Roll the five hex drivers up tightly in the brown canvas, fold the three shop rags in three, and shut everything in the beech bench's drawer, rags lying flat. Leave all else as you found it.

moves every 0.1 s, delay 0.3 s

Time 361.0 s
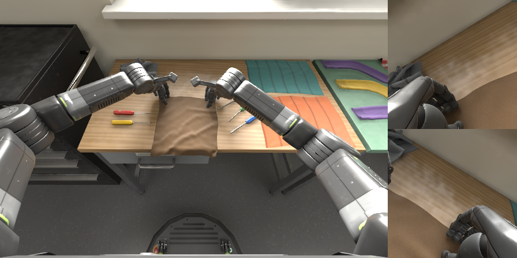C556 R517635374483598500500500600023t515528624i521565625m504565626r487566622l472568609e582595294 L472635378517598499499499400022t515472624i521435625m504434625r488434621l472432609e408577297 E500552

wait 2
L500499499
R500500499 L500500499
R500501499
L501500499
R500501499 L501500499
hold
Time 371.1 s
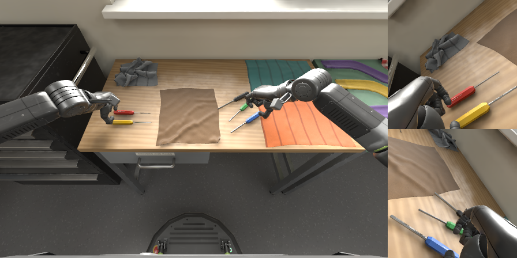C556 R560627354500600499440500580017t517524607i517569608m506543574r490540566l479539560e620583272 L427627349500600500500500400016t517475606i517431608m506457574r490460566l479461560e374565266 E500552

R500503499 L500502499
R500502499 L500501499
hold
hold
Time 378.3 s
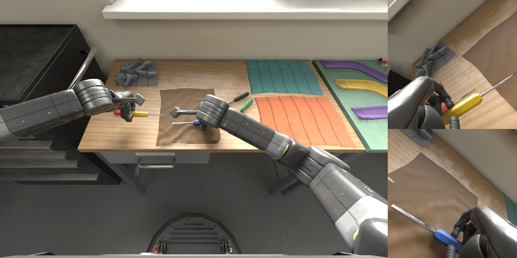C556 R510637347500600500500500600006t518532607i519560608m506545563r490543556l478542551e580604287 L444625348500600500500500400005t518468607i519440608m507455563r490457556l478458551e381568276 E500552

hold
hold
hold
Rt500504498i501495498
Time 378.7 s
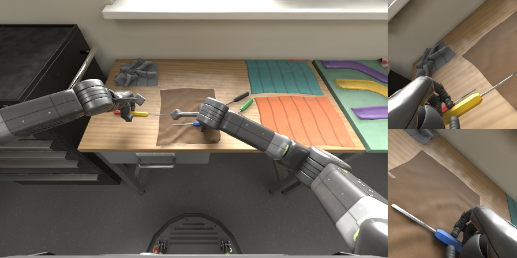C556 R511638347500600500500500600006t518532607i519560608m506545563r490543556l478542551e581604287 L444625348500600500500500400005t518468607i519440608m507455563r490457556l478458551e381568276 E500552

Rt499500500i500499500
Rt500499500i500501500
Rt500498500i500502499
Rt501497500i500503500
Rt500497500
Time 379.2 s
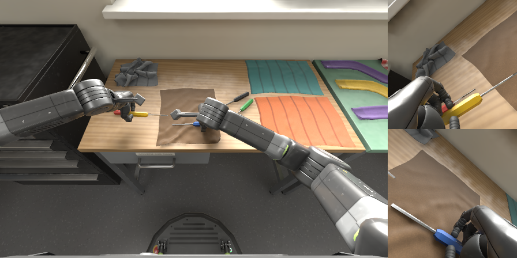C556 R510638347500600500500500600006t518532607i519560608m506545563r490543556l478542551e581604287 L444625348500600500500500400005t518468607i519440608m507455563r490457556l478458551e381568276 E500552

Rt500497500i499505500m500499504r500500502l501498502
Rm500500506r501497504l500499503
Rt499499500m500500506r500498506l501498506
Rm500500506l500499504
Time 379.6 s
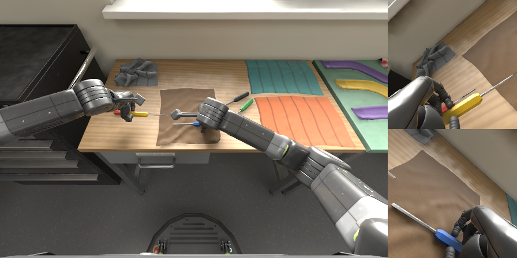C556 R510638347500600500500500600011t518528607i519563608m506545563r490543557l478542551e581604287 L444625348500600500500500400005t518468607i519440608m507455563r490457556l478458551e381568276 E500552

Rm500499505r500500502l500500502
Rr500500502l500500502
Rr500500502
R501500499m500500501r500500502
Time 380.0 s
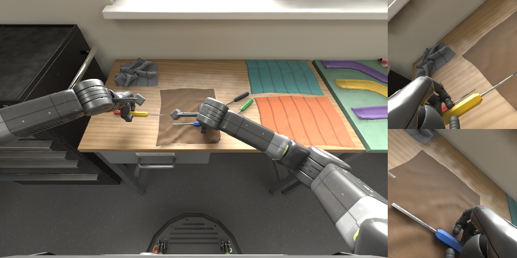C556 R510638347500600500500500600014t517527607i518567608m506544571r490540563l478540557e581604287 L444625348500600500500500400005t518468607i519440608m507455563r490457556l478458551e381568276 E500552

Rr500500502l501500501
hold
R501498499l500500501
R501497499
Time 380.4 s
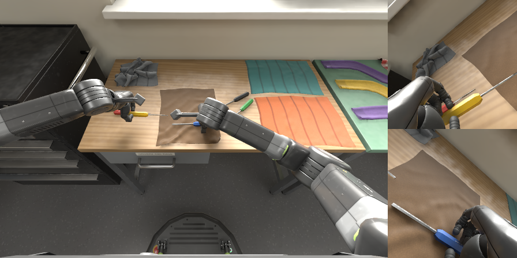C556 R510638347500600500500500600014t517527607i518567608m506544574r490540565l478539558e581604287 L444625348500600500500500400005t518468607i519440608m507455563r490457556l478458551e381568276 E500552

R501494500
R501491500
R501488499
R500487499
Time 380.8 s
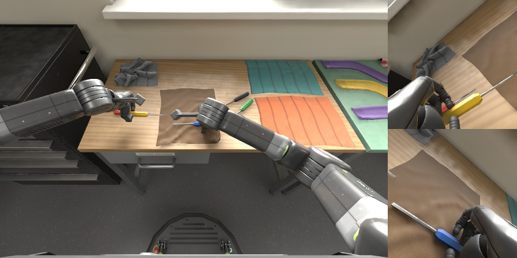C556 R511638347500600500500500600014t517527607i518567608m506544574r490540566l478539559e581604287 L444625348500600500500500400005t518468607i519440608m507455563r490457556l478458551e381568276 E500552

R502486500 L502499500
R504486502500499500500 L505499500
R511488508500496500500t500498500i499502500 L511500500
R519491515500492500500 L520500500
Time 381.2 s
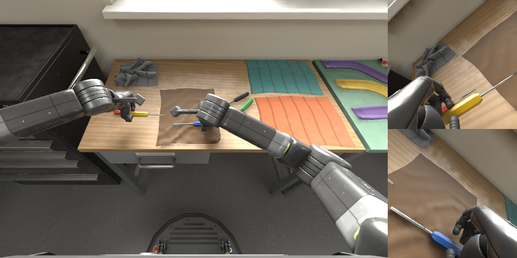C556 R511634347500600500500500600014t517527607i518567608m506544574r490540566l478539559e581602289 L444625348500600500500500400005t518468607i519440608m507455563r490457556l478458551e381568276 E500552

R527493521500490500500 L527501500501499500500
R531494525500488500500 L533502500
R533495526500487501500 L534503500500498500500
R534495527501487501500 L534503500
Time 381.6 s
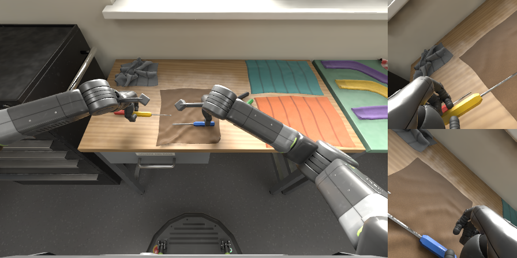C556 R516629351501600500492500600016t517525607i517569608m506544574r490540566l478539559e587599289 L450625349500600500500500400005t518468607i519440608m507455563r490457556l478458551e385570281 E500552

R533494527501487501500 L534503500500498500500e525507520
R532495526500487500500 L533503500e525505520
R533494526500487500500 L530503501501499500500
R533495526500487500500e510484504 L523506500
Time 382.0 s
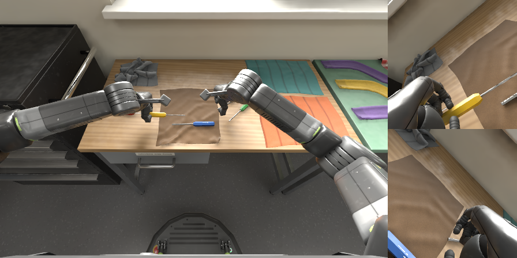C556 R529628363500600500474500597017t517525607i517569608m506544574r490540566l478539559e596593288 L464627349500600500502500400005t518468607i519440608m507455563r490457556l478458551e395575289 E500552

R531494526501487500500e506484505 L515508499500499500500
R530496524501488500500 L507510499
R524500520500490500500 L502511499
R517504514500493500500 L500511498
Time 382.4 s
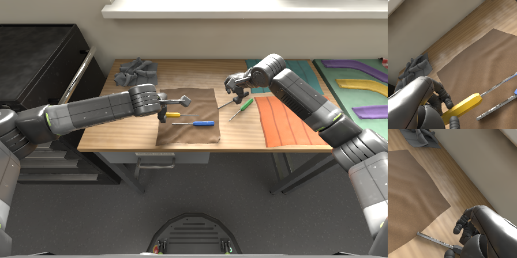C557 R543626374500600500456500590017t517525607i517569608m506544574r490540566l478539559e600586290 L475629349500600501504501400005t518468607i519440608m507455563r490457556l478458551e403577294 E500552

R509508507501496500500 L499510498t500491495i501509496
R504512502 L499508499
R501514500 L500506499
R500514499 L500504499
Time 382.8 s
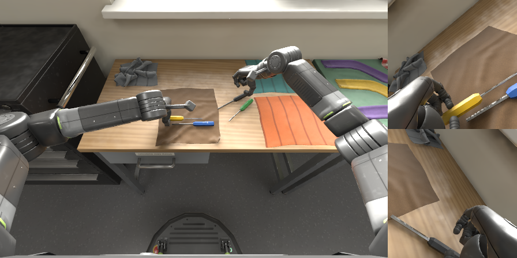C557 R552627382500600500445500583017t517525607i517569608m506544574r490540566l478539559e598584292 L476634349500600500505500400005t518468607i518440608m507455563r490457556l478458551e404580293 E500552

R499513499 L500503499
R499512499 L500502499
R500510499 L500501499
R500509499
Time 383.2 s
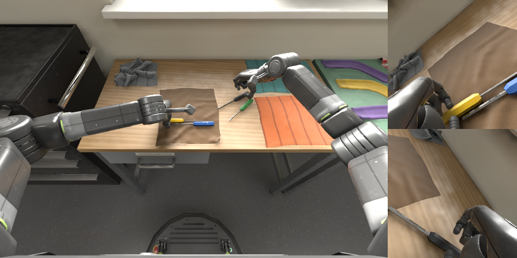C556 R553633383500600500444500583017t517525607i517569608m506544574r490540566l478539559e597586292 L476637349500600500505500400005t518468607i518440609m507455563r490457556l478458551e404581293 E500552

R500507499
R500506498
hold
hold
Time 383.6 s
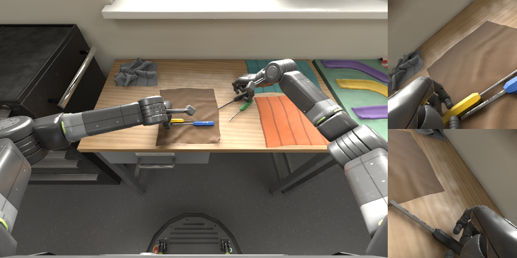C556 R553637383500600501444499583017t517525607i517569608m506544574r490540566l478539559e596588292 L476638349500600500505500400005t518468607i518440609m507455563r490457556l478458551e404581293 E500552

hold
R501506498
Rt500502500i500498500
Rt501505500i501495500
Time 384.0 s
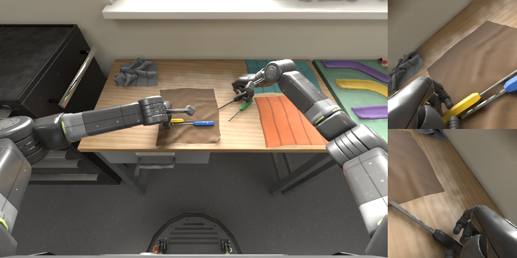C556 R553637383500600500444500583016t517525606i517569608m506544574r490540566l478539559e596588292 L477638349500600500505500400005t518468607i518440609m507455563r490457556l478458551e404581294 E500552

Ri501495500
Ri501495500
Ri500495500
Rt500503500i500495500 L500499500
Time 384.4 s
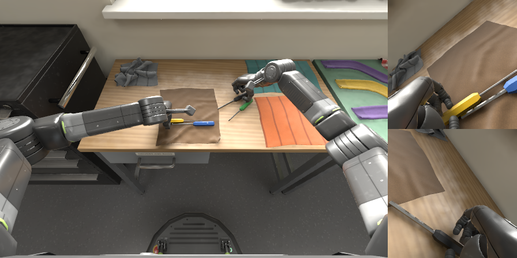C556 R553637384500600500444500583013t517527606i518566608m506544574r490540566l478539559e596588292 L477638349500600500505500400005t518467606i518440609m507455563r490457556l478458551e404581294 E500552

Rt500504500i500495500
Rt500505500i501495500
Rt500505500i501495500
Rt500502500i500499500
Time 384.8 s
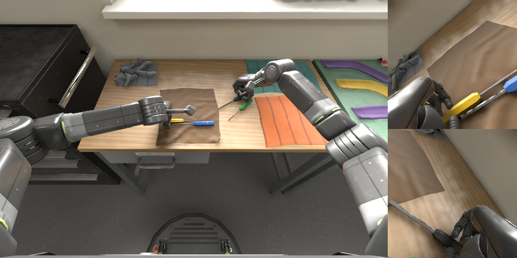C556 R553637383501600500444500583008t518529607i518560608m506544574r490540566l478539559e596588292 L477638349500600500505500400005t518467606i518440609m507455563r490457556l478458551e404581294 E500552

Rt500503499i500496498m500500499r500500499
Rt500504498i501495497m500500497r500500497l501500498
Rt500503498
Rm500500497r500500497l501500497
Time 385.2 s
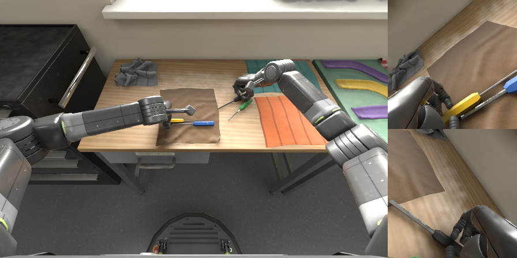C556 R553637384500600500444500583005t518531607i518558609m506544574r490540566l478539559e596588292 L476638349500600500505500400005t518467606i518440609m507455563r490457556l478458551e404581294 E500552

Rm500500497r500501498
hold
hold
R500503498
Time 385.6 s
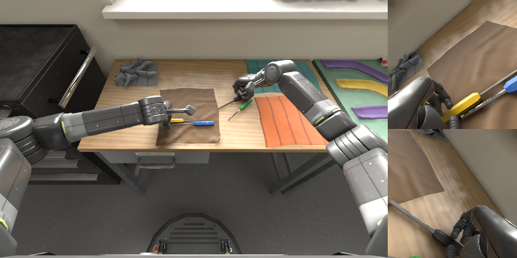C556 R553637384500600501444499583004t518532606i519559608m506544571r490540563l479539557e596588292 L476638349500600500505500400005t518467606i518440609m507455563r490457556l478458551e404581294 E500552

R500500498
R500496498
R500492498
R500488498t500502499i501494498r500500499l500501499 Lt501493496
R500487499t500503499
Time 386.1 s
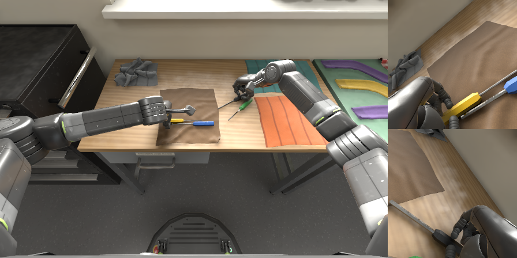C556 R553637383500600500444500583004t518533606i519558608m507544569r490541562l479539556e596588292 L476638349500600500505500400005t518467606i518440609m507455563r490457556l478458551e404581293 E500552

R500489499t500503499i500497499m500500499
R500493499t499501501i499500502m500500506r500499505l500499504
Rt500503502i500500502
Rt500504502
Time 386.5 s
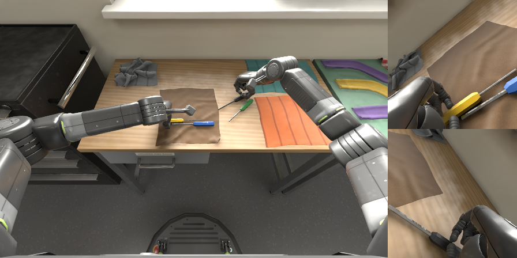C556 R553633383500600500444500583000t518536605i520551606m507544569r490541561l479540555e597586292 L476638349500600500505500400005t518468606i518440609m507455563r490457556l478458551e404581293 E500552

Rt500501501i499504501
Rt500494501i499510500
Rt500488500i498514500 L500499499500501500500
Rt499488500i498513499 L500499499500502500500
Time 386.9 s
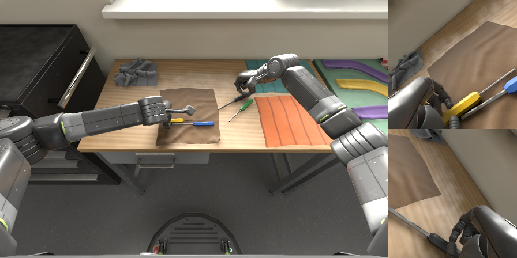C556 R553632383500600500444500583000t518539607i520552608m507544574r490540566l479539559e597586292 L476638349500600500505500400005t518468606i518440609m507455563r490457556l478458551e404581293 E500552

R499499498t500491501 L499500499500502500500t500494497i502509495
Rt500496500 L499500498500503500500t500497499i501504498
R499499498i500501500 L500500498500503500500t500501500i500499500
R499499498
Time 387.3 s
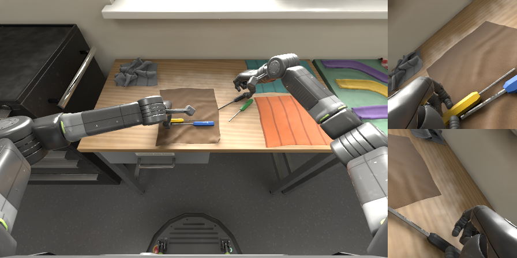C556 R553632383500600500444500583014t517527607i517567608m507544575r490540566l479539559e597586292 L476638349500600500503500400005t518468606i518440609m507455563r490457556l478458551e404581293 E500552

R499500498 Lt500502500i499498500
Lt500503500i499497500
R499499498 Lt500504500i500496500
R499499498500501500500 Li500495500m500501505r500500503l500502503
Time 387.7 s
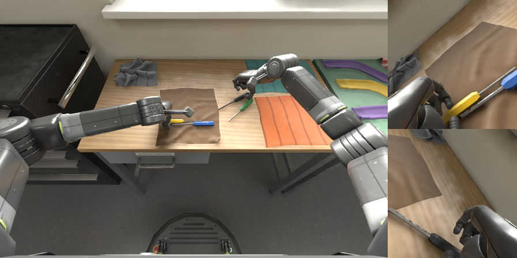C556 R553632382500600500444500583017t517525607i517569607m507544575r490540566l479539559e598586291 L476638349500600500500500400007t518469607i518439609m507455563r490457556l478458551e403581293 E500552

R499499498 Lt499501500i500497499m500502507r500501504l500501504
R499500498 L499498499m500502507r500502507l500501504
L499497499m500500506r500501504
R499502499 L500493499r500499503l501502504
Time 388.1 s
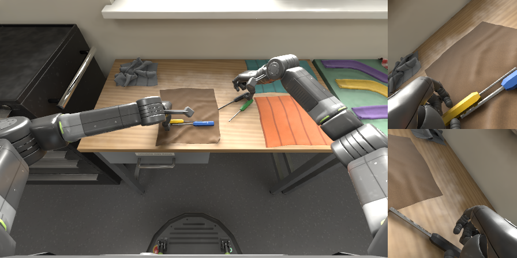C556 R552632382500600500445500583017t517525607i517569607m507544575r490540566l479539559e598587291 L476638349500600500500500400013t518473607i518434609m507456566r490458558l478459552e403581293 E500552

R499504499 L500490499i500501500m500500503r500500502
R499507499 L499487500r500500502l501501503
R500508499 L499486500t500501500i500499500
R500508498 L497486500500501500500t500503500i500497500r500500501
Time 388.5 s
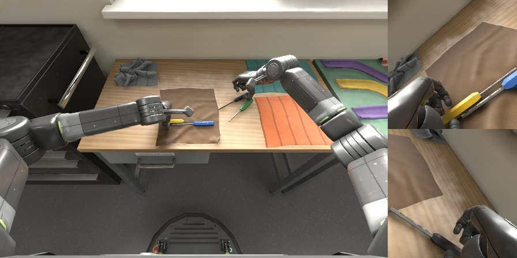C556 R552633382500600500445500583017t517525607i517569607m507544575r490540566l479539559e597587291 L476636349500600500500500400013t517473607i518433608m507456573r490459563l478461557e403580293 E500552

R500508498 L493487500r500501501l500500501
R500506499 L483489503
R500506499 L472492506
R500507499 L464495508e476488486
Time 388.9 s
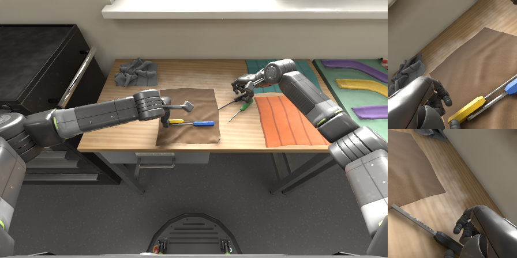C556 R552637381500600500445500583017t517525607i517569607m507544575r490540566l479539559e597588290 L476632349500600500499500400014t517474607i518433608m507457574r490459565l479461559e402578293 E500552

L460496509500501500500
L458496510
R502506497 L458496510
L459496509500501500500
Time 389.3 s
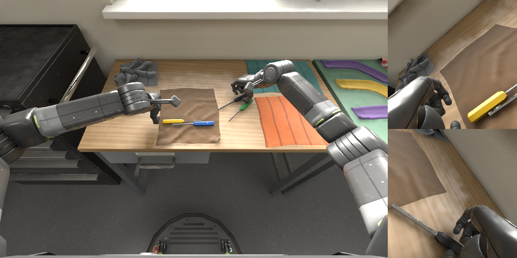C556 R552637382500600500445500583017t517525606i517569607m507544575r490540566l479539559e596588292 L463628352500600500499500400016t517475607i518431608m507457574r490460566l478461560e392573288 E500552

Rt500499500 L459496509
Rt499499500 L458496509e483488483
L459496509
L464498508500501500500
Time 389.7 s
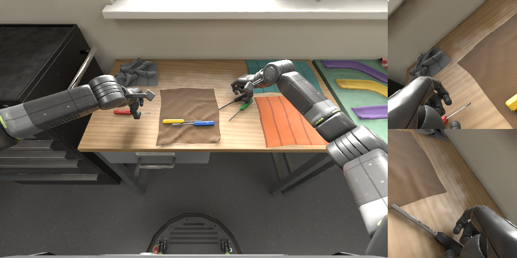C556 R552637382500600500445500583017t517525606i517569607m507544575r490540566l479539559e596588292 L446627356500600500497500400016t517475607i518431608m507457574r490460566l478461560e384570280 E500552

R502506498t500499501 L471501506
L482506504
Rt500499502 L492511502
L499514500
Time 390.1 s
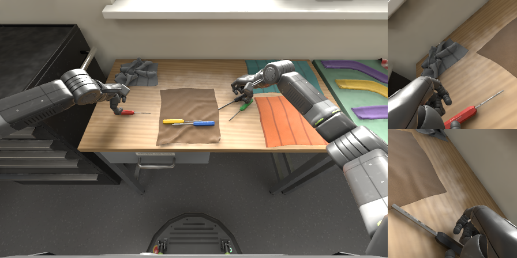C556 R552637382500600500445500583017t517525605i517569607m507544575r490540566l479539559e596588292 L431627360500600500497500400016t517475607i518431608m507457574r490460566l478461560e380567275 E500552

L500514500
L501512499
L501511499
L502510499
